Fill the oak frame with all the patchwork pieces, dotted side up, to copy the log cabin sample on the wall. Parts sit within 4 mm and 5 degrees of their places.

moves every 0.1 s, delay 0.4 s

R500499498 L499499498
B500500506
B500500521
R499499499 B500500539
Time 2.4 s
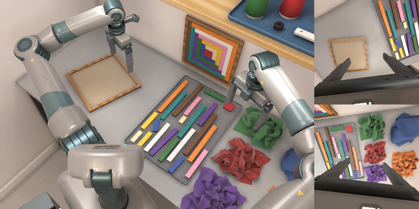C554 R578725401500600500560500420128e597669318 L459735478500600500560500420128e383688446

B500500550
L498499499 B500500549
B500500537
B500500519
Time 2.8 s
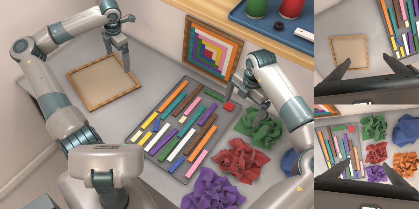C554 R574725405500600500563500422128e596669321 L453734478500600500563500422128e380688444

hold
hold
hold
hold
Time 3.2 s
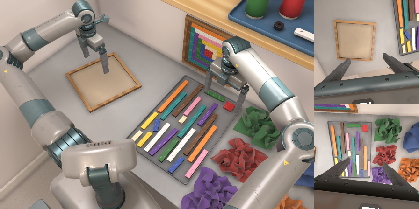C554 R559725418500600500572499430128e592669339 L430735476500600500572499430128e361688432

hold
hold
hold
R507499488 L500499498500500500460
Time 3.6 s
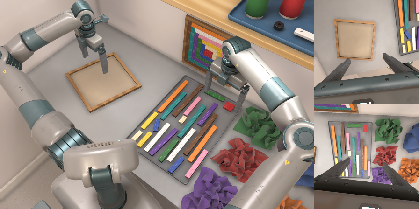C554 R560725418500600500572500430128e592669340 L430734475500600500572500430128e360687431

R514499476 L499499498500500500460
R524499460 L499499498500500500460
R530499449 L500498498500500500460
R535499442 L500498498500500500460
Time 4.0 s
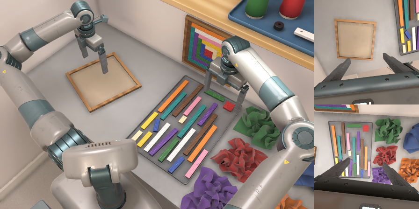C554 R560725418500600500572500430128e592669340 L430735475500600500572500430128e360688431

R536499440 L500498498500500500468
R536499440e532503444 L499499498
R535499440e528503444
R536499440e525504443
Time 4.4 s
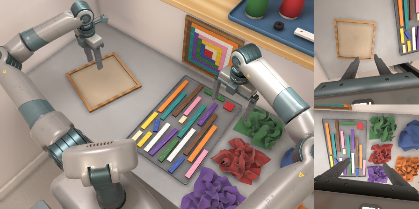C554 R568725406500600500572500430128e600669330 L430735475500600499572500430046e360688431

R536499440e523506440
R536499440
R536499440
R536499440
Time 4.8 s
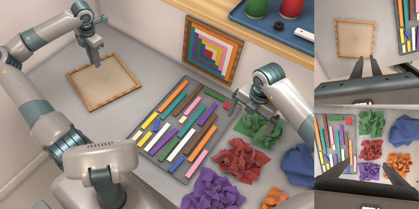C554 R580725386500600501572500430128e612670311 L430735475500600499572499430026e360688431

R536500440
R536500440e507510438
R535500441e503508440
R534499444
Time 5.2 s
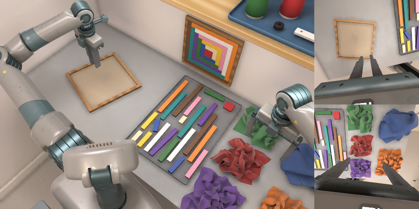C554 R591725369500600501572500430128e619672289 L430734475500600499572499430026e360688431

R530499449
R524499460
R517500472
R509500484
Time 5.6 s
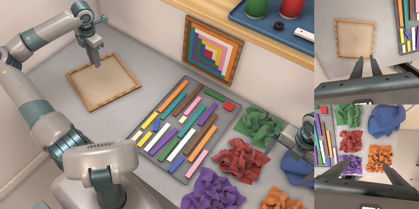C554 R604725346500600500572500430128e622676268 L430735475500600499572499430026e360688431

hold
hold
hold
hold
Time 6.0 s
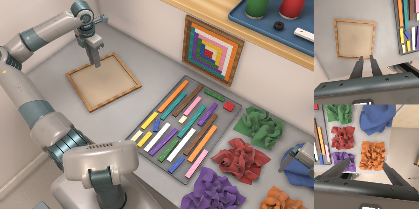C554 R612725334500600500572500430128e622679253 L430734475500600499572499430026e360688431

hold
L499499498
R499499498 L499498497
hold
L499498497
hold
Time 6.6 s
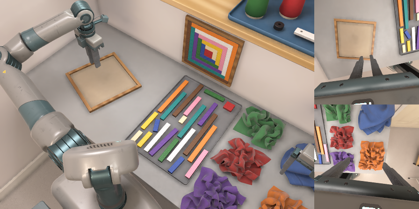C554 R613725333500600500572500430128e622680251 L430734475500600499572499430026e360688431

hold
R500499499
hold
hold
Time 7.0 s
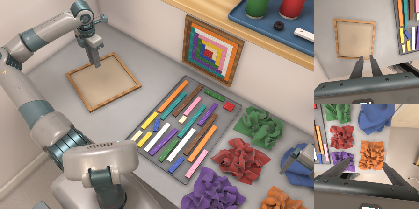C554 R613725333500600500572500430128e622680251 L430734475500600499572499430026e360688431

L499501498500499500500
L500505498500498499500
L501510497499497498500
L503515496498496498500
L504520495496495497500
L507524494495494497500
Re500499501 L510528493495493496500e503523503
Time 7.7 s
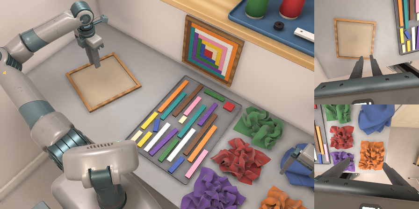C554 R613725333500600500572500430128e622680251 L430735475500600499572499431026e360689431

L514531492494492496500e504526504
L520534490494492495500
L526536488493492495500
L532537486492493496500e518544510
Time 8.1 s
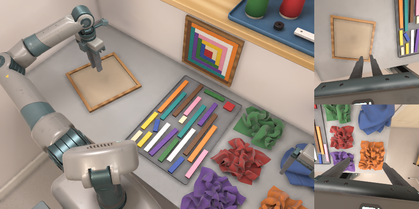C554 R613725333500600500572500430128e622680251 L432741474504600496576494435026e360697432

L540538484492494496500e525547513
L547537482492495496500e530546514
L555535479492495496500e537544516
L561532476492496497500e542541517
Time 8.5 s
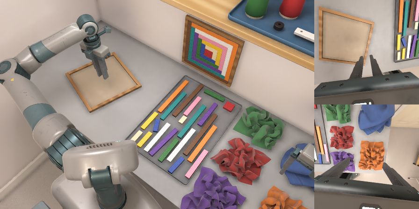C554 R613725333500600500572500430128e622679251 L438752471509599489581486443026e362706433

L566528473493497498500e548538518
L571524470494499498500e554533519
L574519467495500499500e558528519
L576514464496501500500e563522519
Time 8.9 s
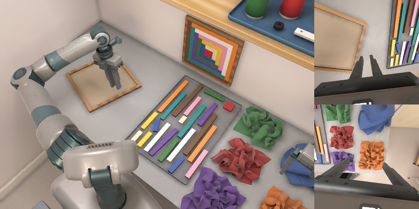C554 R613725333500600500572500430128e622679251 L453766466515597480584477451026e371721438

L575509463497502501500e567516519
L574504461499503501500e568510517
L571500460501504502500e570503516
L568497460503504502500e571495514
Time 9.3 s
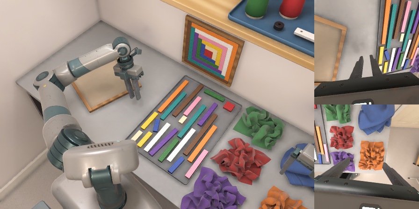C554 R613725333500600500572500430128e622679251 L476775457517595473585472455026e388733444

L563494460504504503500e570491511
L558492461506504503500e568485509
L552491463507504503500e566481506
L547491465508504503500e562477504
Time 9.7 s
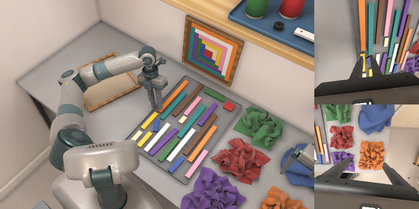C554 R613725333500600500572500430128e622679251 L498777446514594470584473453026e411737450

L541490468509504503500e559475501
L535490472509503503500e553475499
L530490475509503502500e549474497
L525491478509502502500e543474496
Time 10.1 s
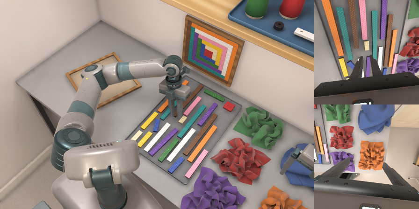C554 R613725333500600500572500430128e622679251 L520776433509596474583479448026e435732454

L521492482509502502500e539474495
L517493485508502501500e532477495
L514494489507501501500e526482495
L510495491506501501500e522485495
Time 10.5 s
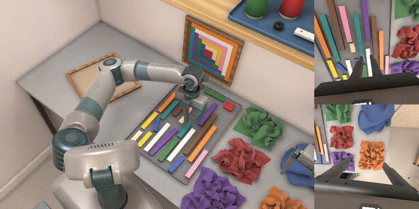C554 R613725333500600500572500430128e622679251 L535773421503599486581489442026e453724454

L507496494e516489496
L504497496503500500500
hold
hold
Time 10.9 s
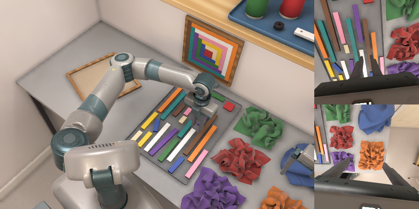C554 R613725332500600500572500430128e622679251 L541771416501600495580496440026e465716453

hold
hold
hold
hold
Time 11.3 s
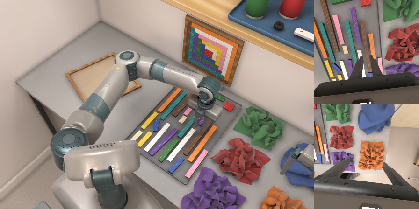C554 R613725332500600500572500430128e622679251 L544770414500600500580500439026e469712452

L498500501
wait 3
L499501500
L499513500
L499527500
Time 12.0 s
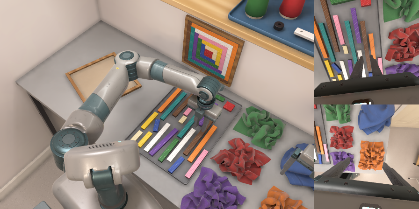C554 R613725332500600500572500430128e622679251 L544770414500600500580500439026e469713452

L499535500
L499533500
L498522500
hold
hold
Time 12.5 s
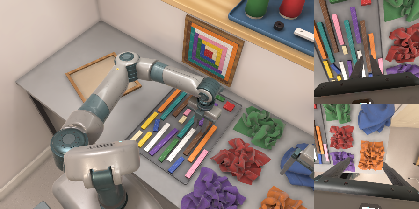C554 R613725332500600500572500430128e622679251 L544774414500600500580500439026e468715452

L499499500
hold
hold
hold
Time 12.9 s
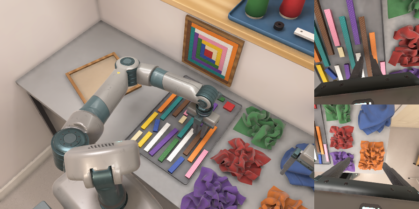C554 R613725333500600500572500430128e622679251 L544783414500600500580500439026e468720451

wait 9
L500501499504501506474
L502504498509501511500e535491487
L504506495512501516500e550482481
L506507495513500517500e554478477
L505504496511500514500e544478480
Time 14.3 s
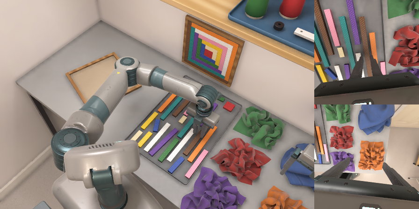C554 R613725332500600500572500430128e622679251 L544783414500600500580500439026e468720451

L503502497508500509500e532483484
L501500498505500504500
L499500499
hold
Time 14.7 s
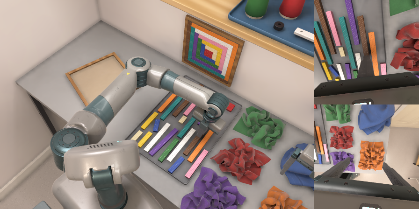C554 R613725332500600500572500430128e622679251 L546785413485598511578519440000e481715446

hold
hold
L499503500
L499506500
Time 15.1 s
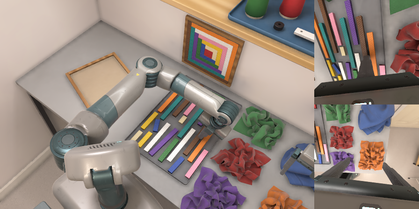C554 R613725332500600500572500430128e622679251 L547785412477595518576530442000e489711442

L499507500
L499506500
L500503499
L501502498
hold
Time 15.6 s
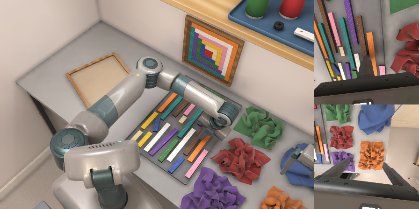C554 R613725332500600500572500430128e622679251 L547787412477595518576530442000e489712442

L502500498
L502500498
L502500497499500500500
L501498498
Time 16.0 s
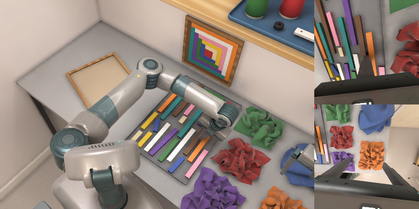C554 R613725332500600500572500430128e622679251 L547788412477595519576530442000e489713442

L500496498
L499491499e502491500
L499488500e503485500
L499489500
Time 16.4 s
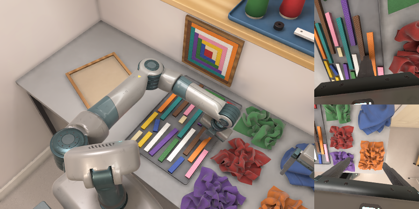C554 R613725332500600500572500430128e622679251 L548788412477595518576530442000e490713441

hold
hold
hold
L496498502496500494528
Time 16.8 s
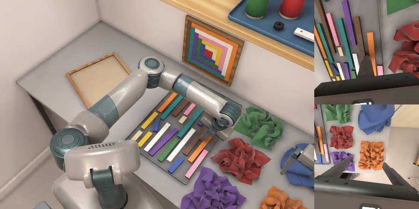C554 R613725332500600500572500430128e622679251 L548786411477596518576529442000e491710441

L494496504492500489500
L491494506488499484500
L489493507487500483500
L490494506489500486500
L493494505492500490500
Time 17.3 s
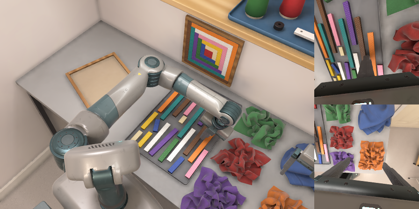C554 R613725332500600500572500430128e622679251 L548785411477596518576529441000e490709442

L496496502
hold
hold
hold
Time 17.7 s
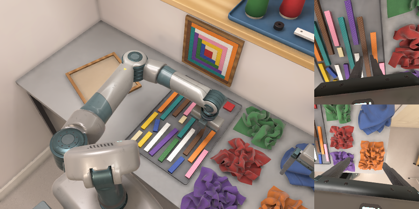C554 R613725333500600500572500430128e622679251 L545783414496600504579506439028e473711450

hold
hold
hold
hold
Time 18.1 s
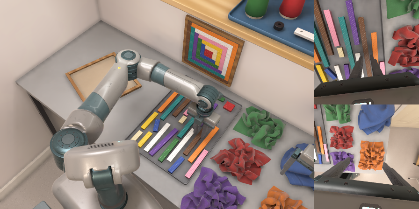C554 R613725332500600500572500430128e622679251 L545782414500600500579500439028e469711452

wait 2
L499509500
L499518500
L499522500
L500517500
L499510500
hold
L499500500
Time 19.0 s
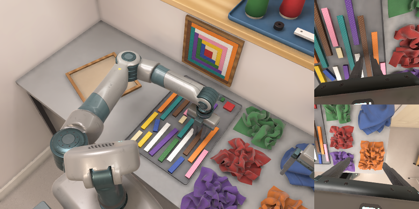C554 R613725332500600500572500430128e622679251 L545786414499600500579500439028e469713452

hold
hold
L499499500500500499472
hold
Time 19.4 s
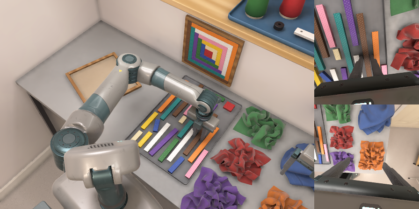C554 R613725332500600500572500430128e622679251 L545789414500600500579500439028e469716451

hold
L499499500500500500500
L499493500
L499482500e503486501
L494474502500502500500e496483504
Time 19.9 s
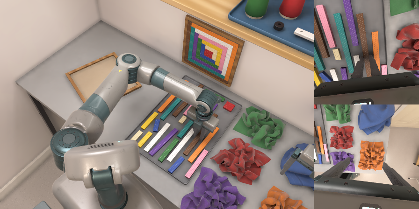C554 R613725332500600500572500430128e622679251 L545789414500600500579500439020e468716451

L485474506500506500500e487482507
L470479514500513500500
L453485523500520500500
L438490532500524500500
L428493536500527500500
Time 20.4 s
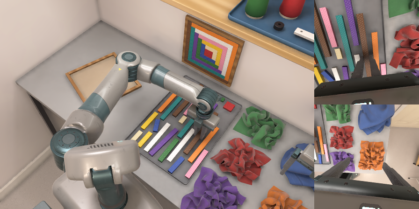C554 R613725333500600500572500430128e622679251 L545785414500600500579500439020e468713452

L424496538500527500500
L423498538501528500500e414494504
L423499538501528500500e412492498
L423499538501528500500e411490492
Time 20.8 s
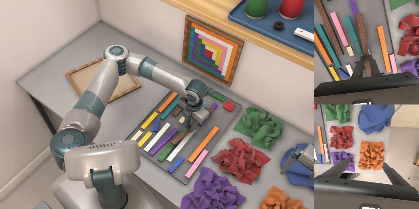C554 R613725332500600500572500430128e622679251 L535780419501600500569500427020e454709457

L423499538500528500500
R499499499 L424499538500528500500
L424499538500528500500
L424499538500528500500
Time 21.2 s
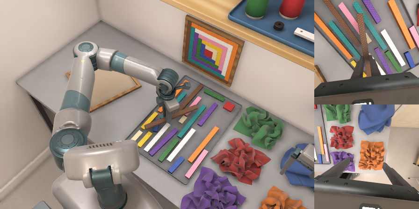C554 R613725333500600500572500430128e622679251 L506779434502600501538500408020e424707459

L423500538501528500500
L423500538501528500500
L423499538501528500500
L424499537500528500500
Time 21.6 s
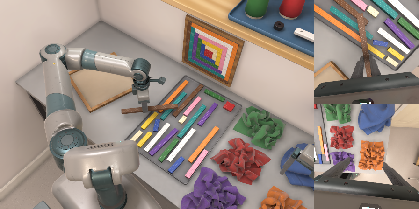C554 R613725333500600500572500430128e622680251 L481779447503600500506499400020e394704452

L424499537500528500500
L424499537500528499500
L424499538501529499500
L423499538501529500500
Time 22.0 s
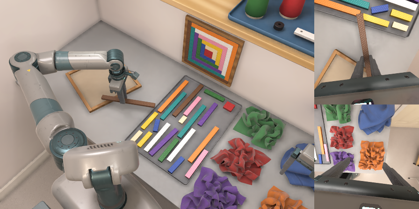C554 R613725333500600500572500430128e622680251 L455779460503600499474500404020e370703440

L426501536501528500500
L431504534501526500500
L442508528500522500500
L457511521501516500500
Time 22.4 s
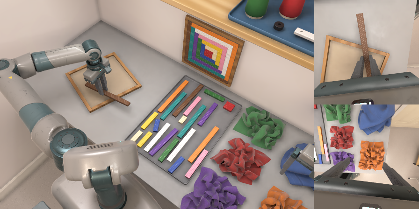C554 R613725333500600500572500430128e622680251 L429779473504600497444500417020e356700428

L473510512501510501500
L487506505
hold
hold
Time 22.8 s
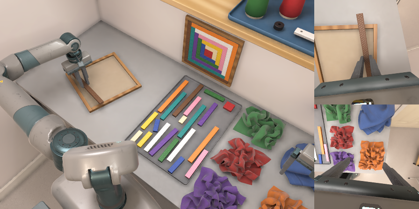C554 R613725333500600500572500430128e622680251 L405780485504600496422500438020e350698422

hold
L500499499
hold
L501499498
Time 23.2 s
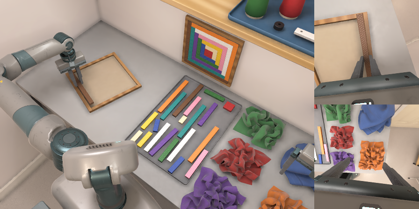C554 R613725333500600500572500430128e622680251 L398783488502600496416500445020e350698421

hold
hold
hold
hold
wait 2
